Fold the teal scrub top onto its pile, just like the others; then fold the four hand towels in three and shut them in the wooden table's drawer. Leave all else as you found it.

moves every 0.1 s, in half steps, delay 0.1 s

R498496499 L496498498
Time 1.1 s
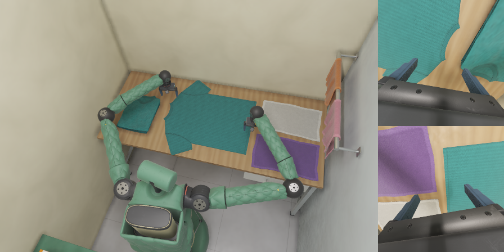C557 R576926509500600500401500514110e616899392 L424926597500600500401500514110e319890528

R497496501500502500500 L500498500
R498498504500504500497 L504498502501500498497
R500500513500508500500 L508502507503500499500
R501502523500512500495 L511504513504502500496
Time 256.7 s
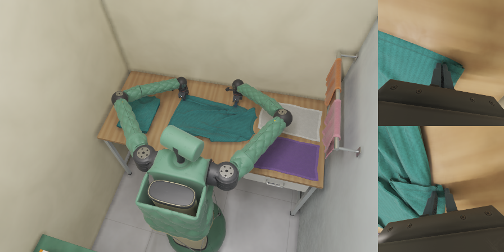C557 R554968594496599483526517595019e615875496 L448967616500600500527500596003e344876552

R499500490
R499500493500500500496
R499500493
R499500493497500501497
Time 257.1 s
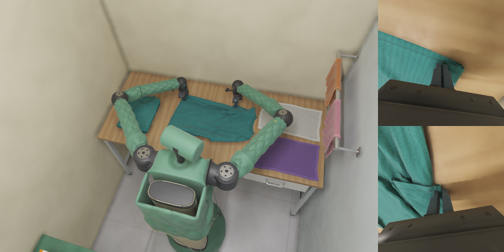C557 R554968593496599484526517595003e616875496 L448967616500600500527500596003e344876552

R499500490
R499500493500500500500
R499500493
R500500491
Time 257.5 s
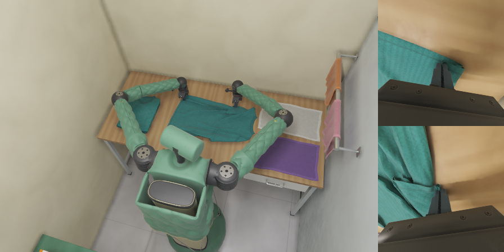C557 R553968592496599483526517595003e616875495 L448967616500600500527500596003e344876552

hold
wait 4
R501496498 L501494498
R501490498503500499500 L501490498
R501480498508500498500 L501484498
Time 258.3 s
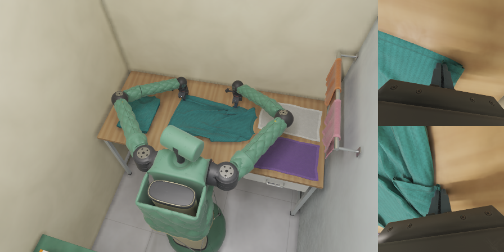C557 R553968592496599484526517595003e617875495 L449966617500600500527500596003e344876552

R504468502511500497500 L498480499
R504456505514500496500 L499474502
R505448507515500497500 L498470504
R510446510516500495500e504474497 L499470506
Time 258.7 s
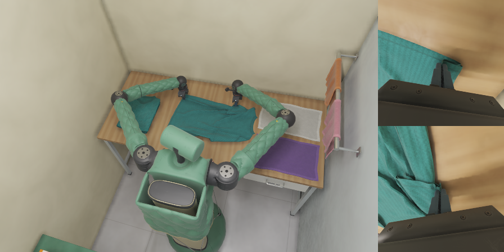C557 R554961593498600492526508596003e620870492 L448963617500600500527500596003e343874552

R512446511516500495500 L500470509501500498500
R514444517516500495500 L500472513505500498500e513492505
R520442522516500495500e499482502 L497472519511500497500
R525438530516500495500 L496472523514500496500
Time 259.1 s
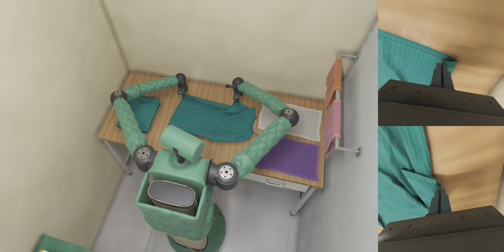C557 R557949597501600504526496596003e622862489 L448957620501600503527497596003e342871551

R529446530515500494500 L496476528514500496500
R533442536516500495500 L497474530514500496500
R530448537515500497500 L497480530514500496500
R529450534516500495500 L497488530514500496500
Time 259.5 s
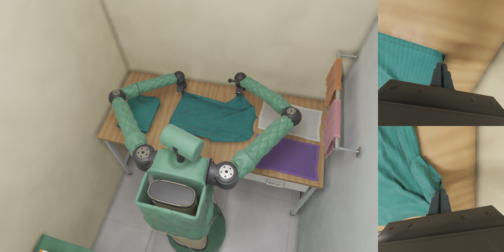C557 R563938604505599516526484595003e624858487 L447952626504599513527487595003e341870550

R529454534516500495500 L497492530514500496500
R530458532516500495500 L497496530514500496500
R530460532517500493500 L496496532514500496500
R527462533517500493500 L495496534514500496500e514506508
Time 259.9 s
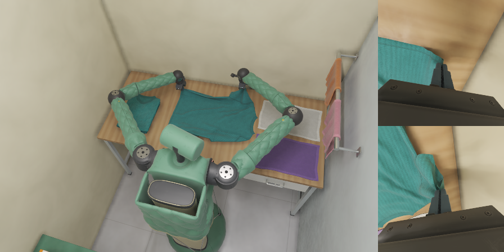C557 R570928614509595529525470592003e625855486 L446951635507597523526476593003e340871550

R526468532516500495500e489500512 L494496531514500496500
R524474527514500496500e489498512 L496496528513500498500
R520476522513500498500e489496512 L496494523510500499500
R513486514508500498500e490510515 L497498514507500499500
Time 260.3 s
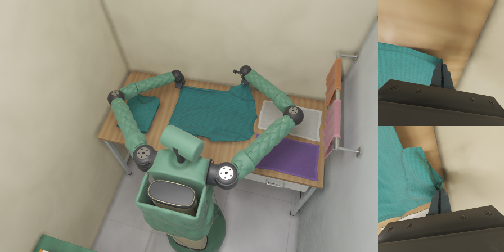C557 R574923620511592538524461589003e625853485 L445951641509595531526468591003e340871550

R510488508505500498500e490510515 L498496508
hold
hold
L501494498
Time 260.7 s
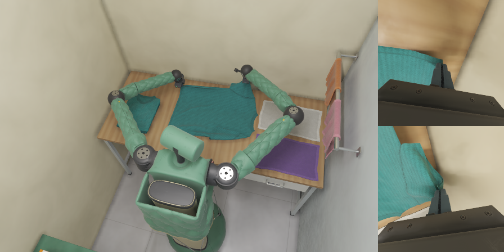C557 R576921622511591541524458587003e625853485 L444952643509594533526466591003e340872550

R499496497
hold
hold
hold
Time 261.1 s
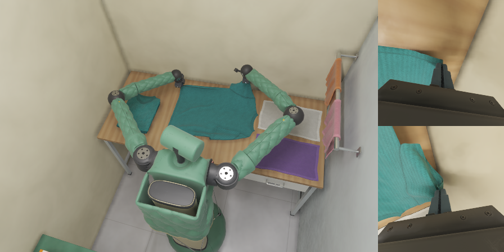C557 R575921622511591541524458587003e625853485 L444951643509594533526466591003e340871550

hold
R499496497
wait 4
R499494493 L500494496501500498500
R498490487 L499492493
R495484477 L497486485503500499500
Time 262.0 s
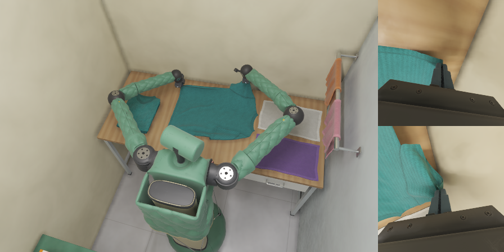C557 R575921621511591541524458587003e625853484 L444951642510594533525466591003e339871550

R491480466 L495482479504500500500
R488474455 L494478474504500500500
R486472447 L494476469505500498500
R483474439 L494476465505500498500
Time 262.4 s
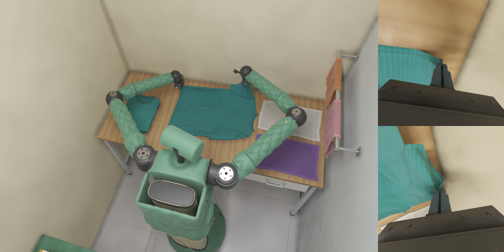C557 R573916612511591541524457587003e629850479 L443947637510593536525463589003e334870547

R480478432 L492480461505500498500e488494493
R480482428 L493484459505500498500
R480488428e516496475 L492488461505500498500
R480496428e515498476 L493492462504500497500
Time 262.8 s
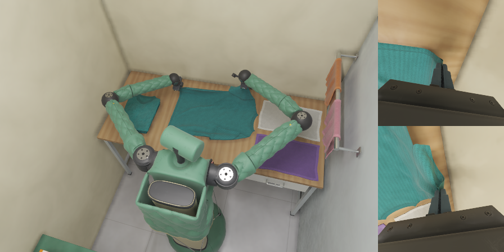C557 R569913599512590541524457587003e635848470 L442944630511591539525459588003e328868543

R480506428e515506476 L492498461503500499500
R479514427e515512476 L491506458
R480518425e512510479 L491508458
R479524427 L491508463
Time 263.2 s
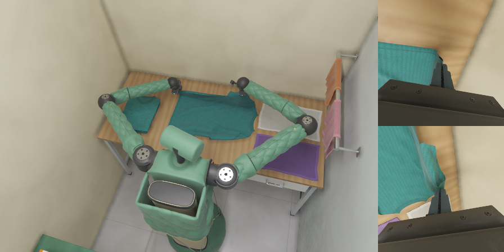C557 R564915581512590541524457587003e639849462 L440945620512591541525458587003e324869540

R480530428 L490510465
R481530435 L494510469
R484534441 L494512474
R486540447e507520492 L495514477
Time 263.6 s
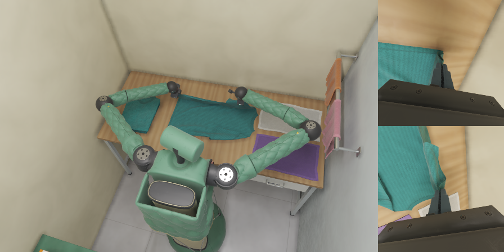C557 R561921568512590541524457587003e643853456 L438947615511591541525458587003e320870537

R486546451e505520496 L495516479
R486554454e503524499 L496518482
R486560454 L495520484
R488560459 L497520485
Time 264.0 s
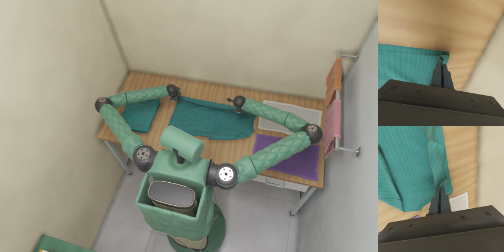C557 R558933558512591541524458587003e645857453 L437952611511591541525458587003e319872536

R491562463 L499522486
R492562468 L498522487
R492558473e497530510 L498520492
R495554477e497526510 L498520492
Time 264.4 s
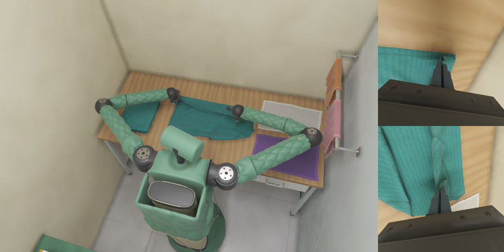C557 R556948550511591541524458587003e645864453 L437958608511591541525458587003e319874536

R497550480e497522510 L499520493
R496542486 L498516495
R497532489 L499510497
R499522493 L499508497
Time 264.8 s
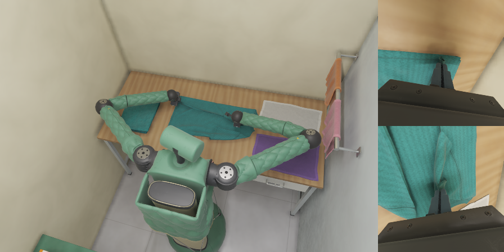C557 R555957547511591541524458587003e645868453 L436962607511591541525458587003e319876536

R500512496
hold
L499498497
hold
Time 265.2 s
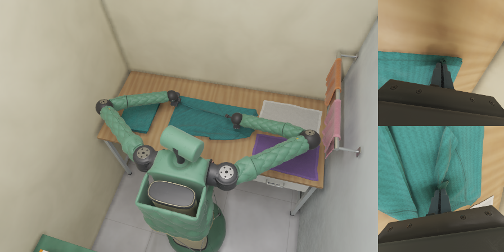C557 R555960547511591541524458587003e645869454 L436963607511591541525458587003e319876536

hold
L501496498
hold
R499500497 L501498498500500500500
R499502497497500501500 L500498496
R499504497495500502500 L498500495495500502500
R499506497492500502500 L498504492492500502500
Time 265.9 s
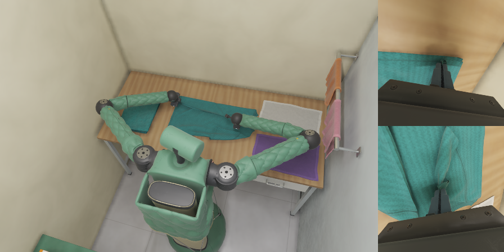C557 R555961547511591539524459588003e645869454 L436963607511591540525459588003e319876536

R500508496489500503500 L499506490489500503500
R500510496489500503500 L499506490488500505500
R498510495486500504507 L499504490484500505510
R497508494481500506500 L497502489481500506507
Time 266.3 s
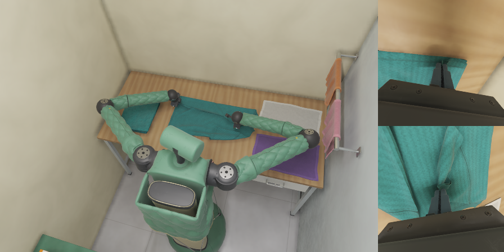C557 R555963546509594532525467591003e644870456 L436965605509594532526467591003e321876538

R497506494478500506517 L497500489481500506517
R497504494478500506500 L497500489478500506500
R496502491481500506500e489494524 L497498489481500506513e528496520
R493500487485500506500 L496496486486500504500
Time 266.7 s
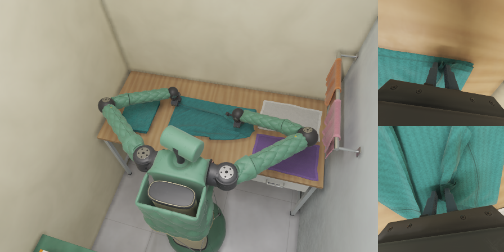C557 R554965545505598517526483595020e642868459 L436966603505599516527483595022e324875540

R493500480489500503500 L494496481489500503500
R489498474492500502500 L492498473491500504500
R488498473492500502503 L491496470491500504500
R490498476492500502500 L492496473492500502500
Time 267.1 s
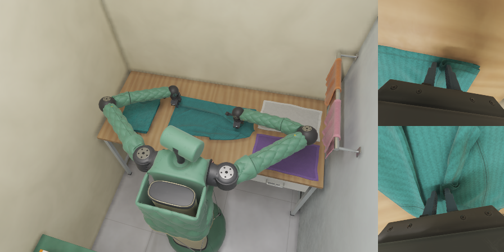C557 R552965541503600509526491596020e642868459 L434966599502600508527491596022e324874540

R491490484492500502500 L494488478492500502500
R490474490492500502500 L495476479492500502500
R489458496495500502500 L495462484495500502500
R490452497495500502500 L496454486495500502500e503480504
